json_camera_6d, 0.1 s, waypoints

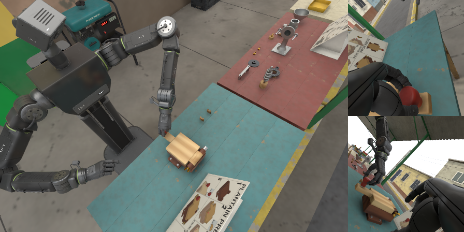R -262 224 779, 70 17 70, 63 -60 -48, 37, tips 13 5 105, 13 73 106, 5 37 62, -8 34 56, -18 33 50. L -53 73 919, 7 51 86, 17 -85 49, 28, tips 12 -21 104, 20 -61 105, 5 -61 105, -8 -36 47, -19 -35 42. Base. Camera 923, -9 -54 -84
{"right": {"position": [-0.262, 0.224, 0.779], "rotation": [-0.337, -0.778, 0.531, 0.633, -0.604, -0.484], "gripper": 0.037, "thumb": [0.013, 0.005, 0.105], "index": [0.013, 0.073, 0.106], "middle": [0.005, 0.037, 0.062], "ring": [-0.008, 0.034, 0.056], "little": [-0.018, 0.033, 0.050]}, "left": {"position": [-0.053, 0.073, 0.919], "rotation": [-0.983, -0.109, 0.146, 0.168, -0.854, 0.493], "gripper": 0.028, "thumb": [0.012, -0.021, 0.104], "index": [0.020, -0.061, 0.105], "middle": [0.005, -0.061, 0.105], "ring": [-0.008, -0.036, 0.047], "little": [-0.019, -0.035, 0.042]}, "base": [0.000, 0.000, 0.000]}

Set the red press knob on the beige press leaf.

{"right": {"position": [-0.262, 0.223, 0.780], "rotation": [-0.336, -0.783, 0.524, 0.637, -0.598, -0.485], "gripper": 0.037, "thumb": [0.013, 0.006, 0.105], "index": [0.013, 0.073, 0.105], "middle": [0.004, 0.037, 0.062], "ring": [-0.008, 0.034, 0.056], "little": [-0.017, 0.033, 0.050]}, "left": {"position": [-0.052, 0.073, 0.920], "rotation": [-0.799, -0.485, 0.355, 0.597, -0.713, 0.368], "gripper": 0.013, "thumb": [0.013, -0.038, 0.099], "index": [0.019, -0.050, 0.103], "middle": [0.005, -0.051, 0.102], "ring": [-0.008, -0.036, 0.047], "little": [-0.018, -0.035, 0.042]}, "base": [0.000, 0.000, 0.000]}
